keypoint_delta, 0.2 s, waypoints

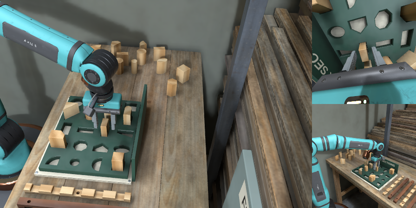R -136 730 712, 0 100 0, -100 0 8, 46. Camera 791, 3 67 75, 100 -4 0

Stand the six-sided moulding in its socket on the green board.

R504465505500500498500500501
